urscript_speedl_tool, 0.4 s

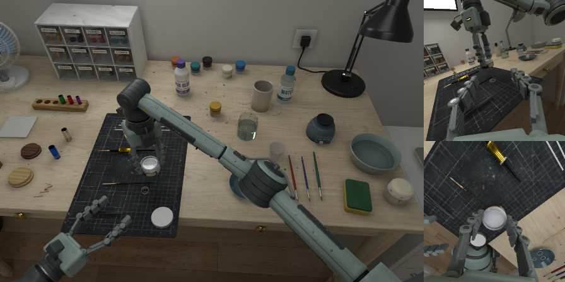R -165 671 513, -1 100 0, 84 0 54, 50. L -237 686 368, 61 0 79, 79 0 -61, 76. Camera 755, 1 75 66, 100 -1 0

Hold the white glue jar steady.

speedl(in_tool([-0.101, -0.170, -0.074, 0.00, -0.01, -0.43]), a=5) # right
rq_move(158) # right
speedl(in_tool([0.000, 0.000, 0.000, 0.00, 0.00, 0.00]), a=5) # left
rq_move(88) # left
